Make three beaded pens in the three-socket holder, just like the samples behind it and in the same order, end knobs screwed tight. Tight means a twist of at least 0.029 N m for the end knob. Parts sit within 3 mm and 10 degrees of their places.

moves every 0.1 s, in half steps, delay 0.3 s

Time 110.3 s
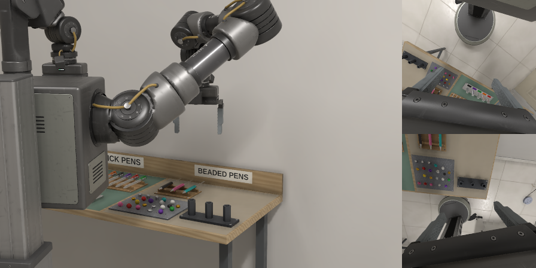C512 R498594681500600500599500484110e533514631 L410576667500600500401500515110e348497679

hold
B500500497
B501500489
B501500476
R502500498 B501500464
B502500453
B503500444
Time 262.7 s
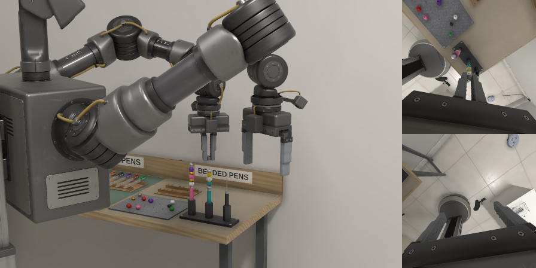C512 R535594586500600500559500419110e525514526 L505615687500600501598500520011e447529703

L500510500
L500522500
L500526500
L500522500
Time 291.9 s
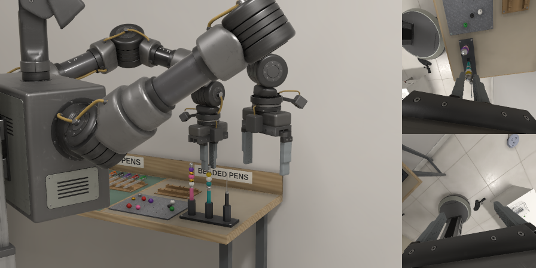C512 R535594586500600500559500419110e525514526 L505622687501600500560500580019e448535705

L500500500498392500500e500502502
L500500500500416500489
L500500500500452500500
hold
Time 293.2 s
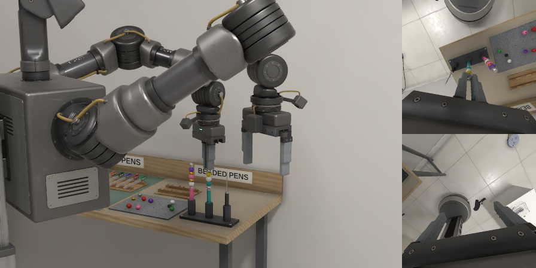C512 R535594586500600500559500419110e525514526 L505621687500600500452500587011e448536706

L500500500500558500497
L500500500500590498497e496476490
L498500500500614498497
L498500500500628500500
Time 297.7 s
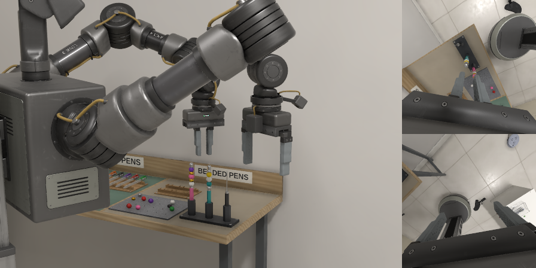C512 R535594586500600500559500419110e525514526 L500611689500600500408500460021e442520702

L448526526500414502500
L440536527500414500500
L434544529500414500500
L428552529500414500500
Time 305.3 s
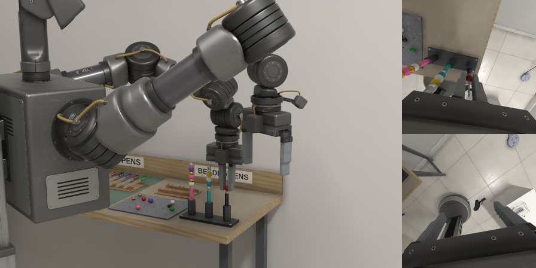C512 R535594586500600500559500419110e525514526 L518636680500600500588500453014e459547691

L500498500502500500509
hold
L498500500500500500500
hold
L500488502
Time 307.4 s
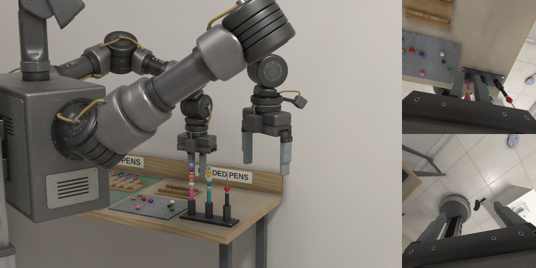C512 R535594586500600500559500419110e525514526 L495635706500600500588500453023e439541720

L450544534
L468528522
hold
L498502500
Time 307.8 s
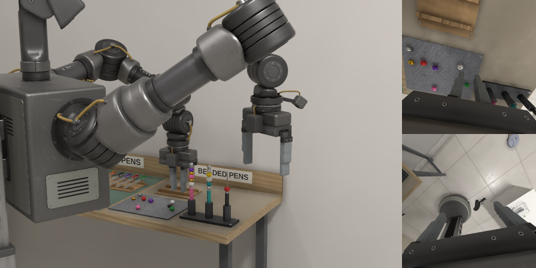C512 R535594586500600500559500419110e525514526 L481648717500600500588500453023e429548730

hold
hold
L500514500
L502528500
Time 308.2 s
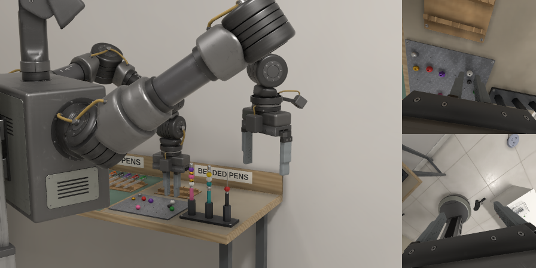C512 R535594586500600500559500419110e525514526 L476652720500600500588500453023e426550733

L502536498
L500530500
L498518500
hold
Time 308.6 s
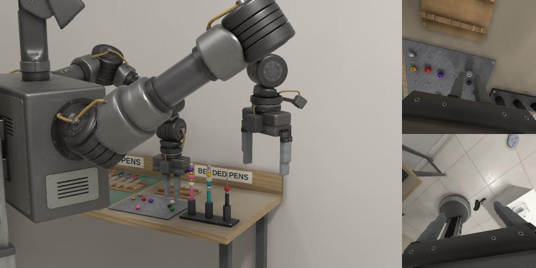C512 R535594586500600500559500419110e525514526 L477656719500600500588500453023e427553733

L500500500
L500500500500500500489
hold
hold
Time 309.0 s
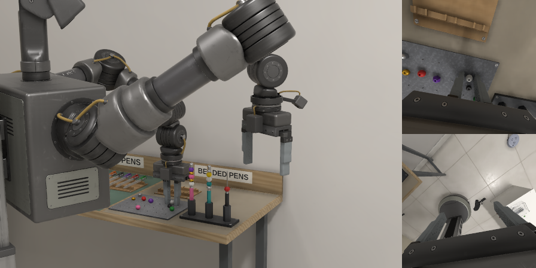C512 R535594586500600500559500419110e525514526 L477659719500600500588500453023e427555733

hold
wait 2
L500478500
L504454498
L522430488
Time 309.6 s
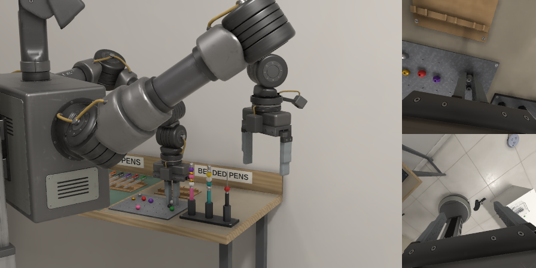C512 R535594586500600500559500419110e525514526 L477659719500600500588500453014e427555733

L542422474e528450468
L564422463e544446452
L574426455e553454442
L580430453
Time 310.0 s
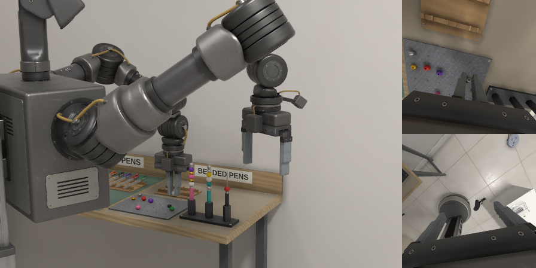C512 R535594586500600500559500419110e525514526 L480647717500600500588500453014e428548731

L578432451
L574434445
L571438439
L569442429
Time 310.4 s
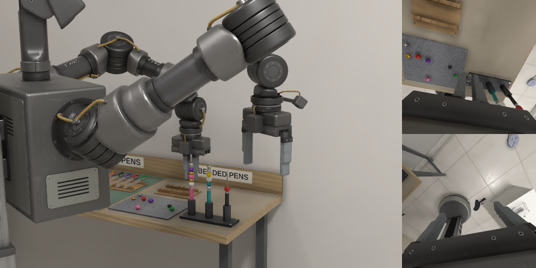C512 R535594586500600500559500419110e525514526 L494635709500600500588500453014e436541722

L565448421
L557454417
L547462420
L535472434
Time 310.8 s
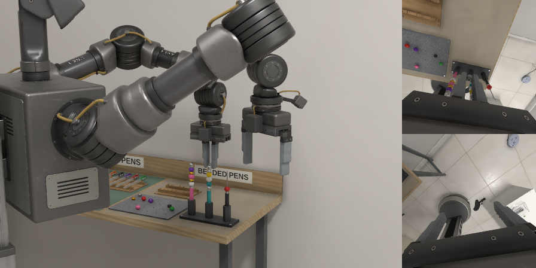C512 R535594586500600500559500419110e525514526 L508623697500600500588500453014e447536707

L524482450
L512492474
L504498490
hold
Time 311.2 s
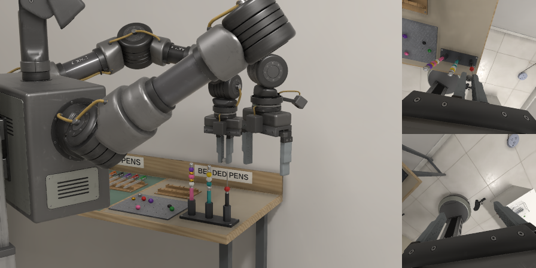C512 R535594586500600500559500419110e525514526 L517616682500600500588500453014e455534691

hold
hold
L498510500
L498522502
L498526502
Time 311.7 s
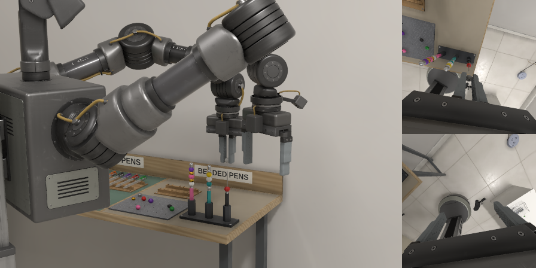C512 R535594586500600500559500419110e525514526 L518615680500600500588500453014e456534688

L500524502
L500524500
L498526500
L498534500
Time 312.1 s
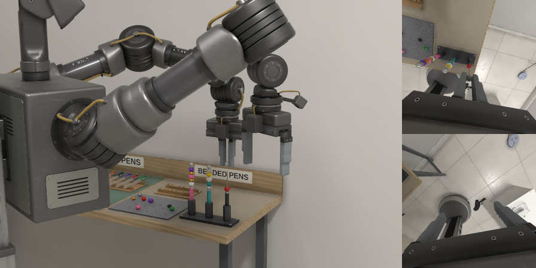C512 R535594586500600500559500419110e525514526 L518618680500600500588500453014e457536689

L500544500
L500550500
L500544500
L500528500
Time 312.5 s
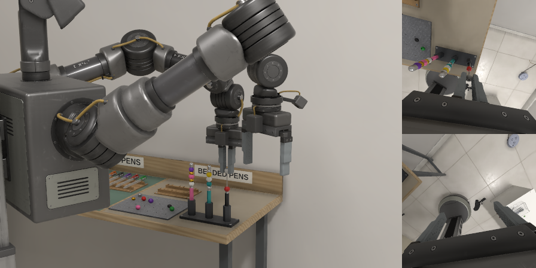C512 R535594586500600500559500419110e525514526 L518624680500600500588500453014e457539690

hold
hold
hold
hold
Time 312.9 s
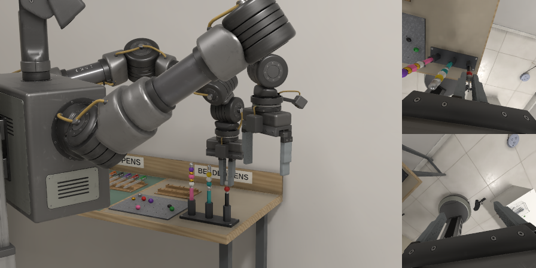C512 R535594586500600500559500419110e525514526 L518632680500600500588500453014e459544691

L500498500500500500507
hold
hold
hold
L498496500
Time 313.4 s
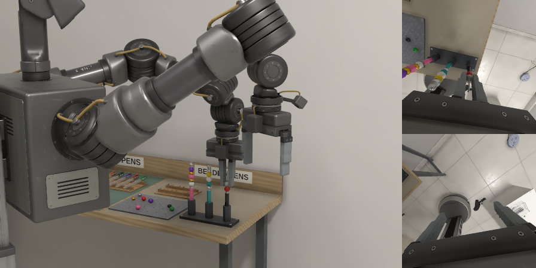C512 R535594586500600500559500419110e525514526 L518632680500600500588500453014e459545691

L500478500
L500452502
L498420502500498500500
L492402508500496500500e480432492
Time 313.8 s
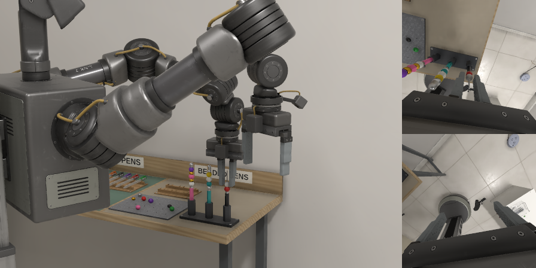C512 R535594586500600500559500419110e525514526 L518632680500600500588500453021e459544691

L476412528500488500500
L458442552500478500500e458448544
L445492570500472500500e451474572
L437534577500472500500e451500586
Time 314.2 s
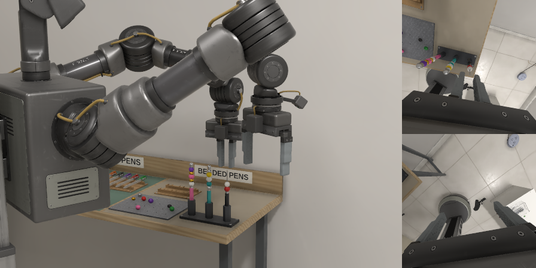C512 R535594586500600500559500419110e525514526 L517616681500600500589500455021e456535690

L431564569500474500500
L429572559500476500500
L428578551500478500500
L428582545500480502500
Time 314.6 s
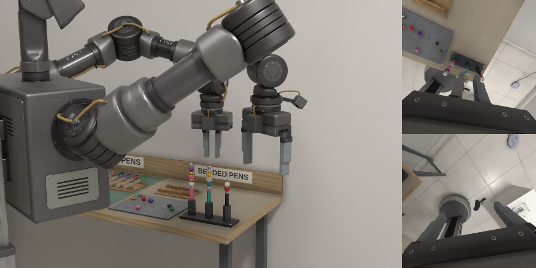C512 R535594586500600500559500419110e525514526 L506616694500600500596500472021e447529702

L428582541500482502500
L428584539500482500500
L430582535500484500500
L434580533500486500500
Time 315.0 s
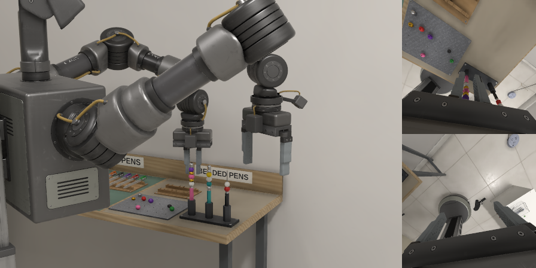C512 R535594586500600500559500419110e525514526 L492632704500600501599500486021e438538719

L448562524500488500500
L462544516500492500500
L480522508500496500500
hold
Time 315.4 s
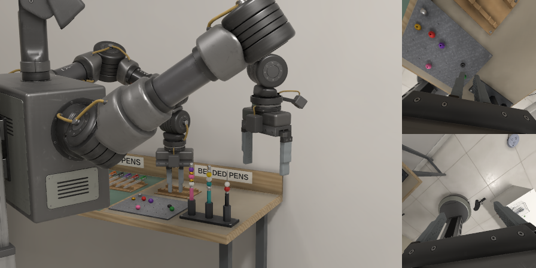C512 R535594586500600500559500419110e525514526 L478648711500600500600500497021e429548730

L500500500
hold
L500500500
L500508500
L500522500
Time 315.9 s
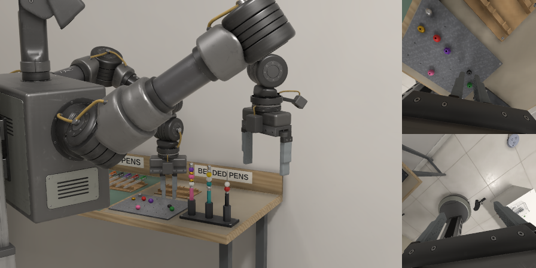C512 R535594586500600500559500419110e525514526 L475652713500600500600500500021e426552734

L500532500
L502534500
L500524500
L500512498
hold
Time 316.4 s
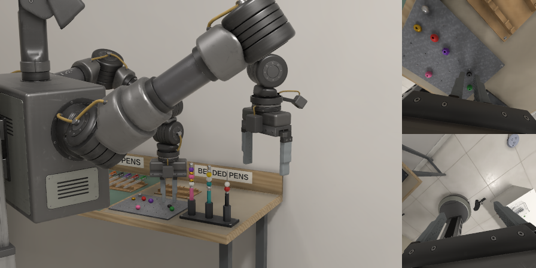C512 R535594586500600500559500419110e525514526 L475656713500600500600500500021e426555734

hold
L500500500500500500490
hold
hold
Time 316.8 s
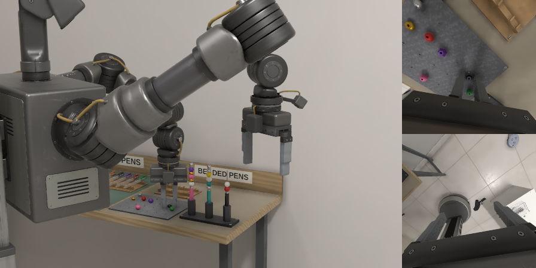C512 R535594586500600500559500419110e525514526 L475659712500600500600500500021e427557733

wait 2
L498498500500500500497
L500500500500500500497
L500500500500500500497
L500500500500500500497
L500496500
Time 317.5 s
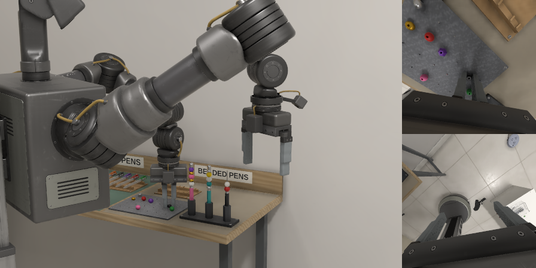C512 R535594586500600500559500419110e525514526 L475659712500600500600500500013e427557733

L500476500
L504454500
L520432494
L542420488
L564418481
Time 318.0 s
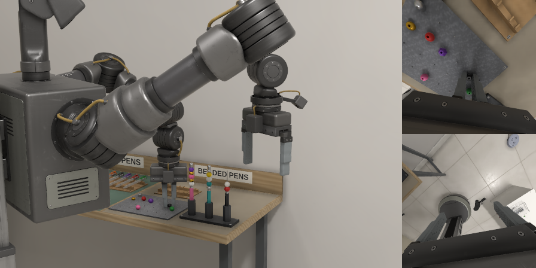C512 R535594586500600500559500419110e525514526 L475656713500600500600500500013e426555734

L578422477e548448448
L584426473
L584428471
L582430461
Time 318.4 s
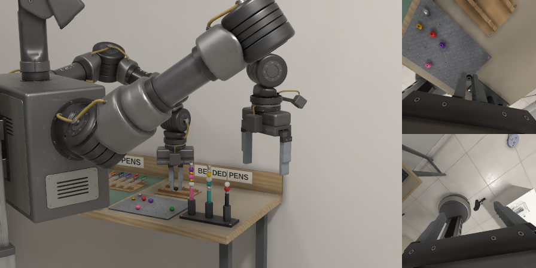C512 R535594586500600500559500419110e525514526 L482643711500600500600500500013e430548730

L578436451
L571444437
L569450427
L559460417e547474406
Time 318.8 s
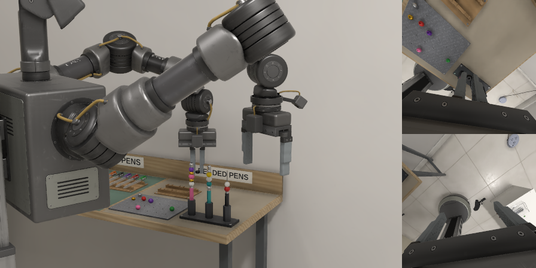C512 R535594586500600500559500419110e525514526 L499628705500600500600500500013e441539716

L549468418e539476410
L535478430e527484428
L524488450
L512494474
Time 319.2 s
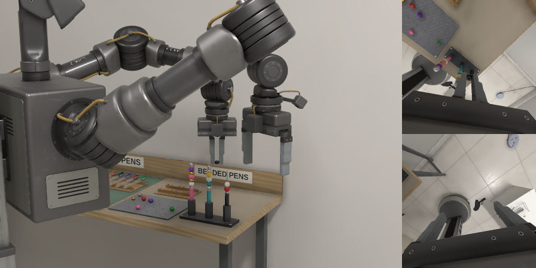C512 R535594586500600500559500419110e525514526 L512618691500600500600500500013e452535699

L504498492
hold
hold
hold
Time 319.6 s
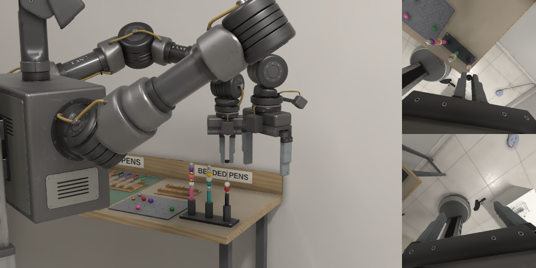C512 R535594586500600500559500419110e525514526 L518615680500600500600500500013e456533687

L498510500
L498520502
L498524502
L498522502
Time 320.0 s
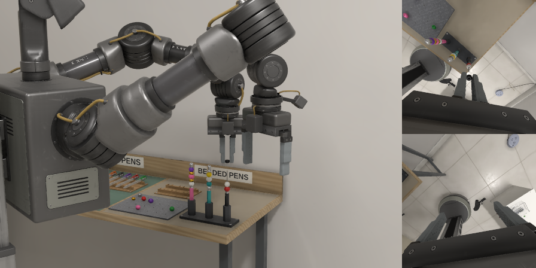C512 R535594586500600500559500419110e525514526 L518615680500600500600500500013e456533687

L500520500
L500520500
L500524500
L498530502
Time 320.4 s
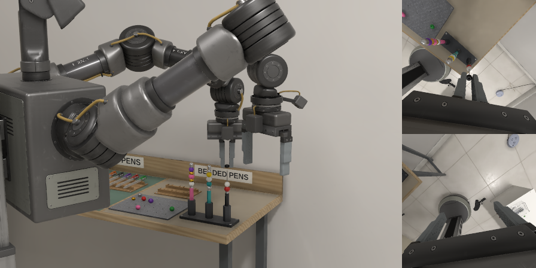C512 R535594586500600500559500419110e525514526 L518619680500600500600500500013e457536689

L500534502
L500536500
L500524498
hold
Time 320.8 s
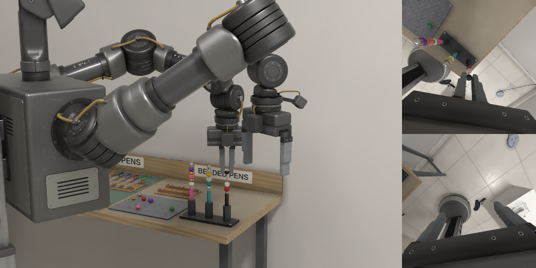C512 R535594586500600500559500419110e525514526 L518624680500600500600500500013e457539690

hold
hold
hold
L500500502500500500507
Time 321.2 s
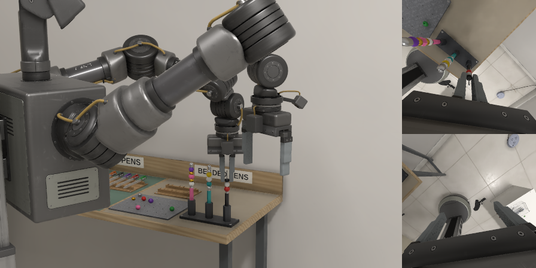C512 R535594586500600500559500419110e525514526 L518629680500600500600500500013e458542690

hold
hold
hold
L498494500
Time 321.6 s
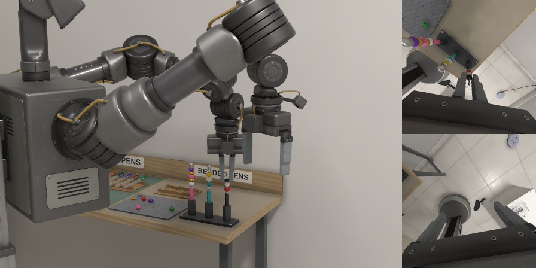C512 R535594586500600500559500419110e525514526 L518629680500600500600500500020e458542691

L498474500
L498450502500502500500
L488430512500508500500
L476424526500514500500
L456454550498524500500
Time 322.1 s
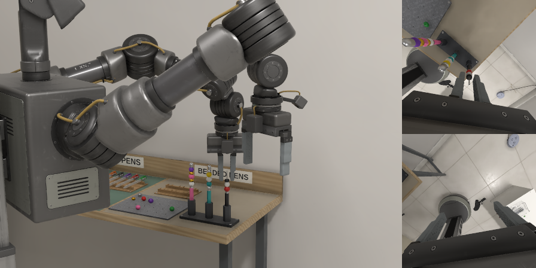C512 R535594586500600500559500419110e525514526 L518627680500600500600500500020e458541691

L441494569498532500500
L429530579500536500500
L423544579500536500500e441496587
L419550573500532500500
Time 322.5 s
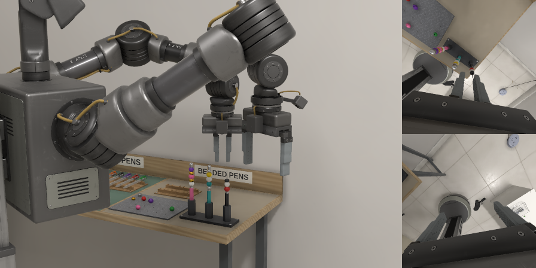C512 R535594586500600500559500419110e525514526 L513614685500600500600500490020e452531695

L417552567500528500500
L415556563500524500500
L413558561500522502500
L413558559500520502500
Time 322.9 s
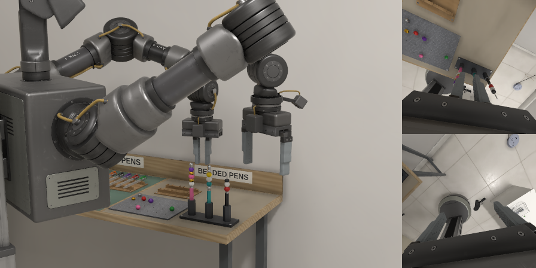C512 R535594586500600500559500419110e525514526 L498622700500600500594500467020e441531712

L410560557500520500500e431540569
L412558553500520500500e427544567
L408560553500518500500
L414556551500518500500e424550555
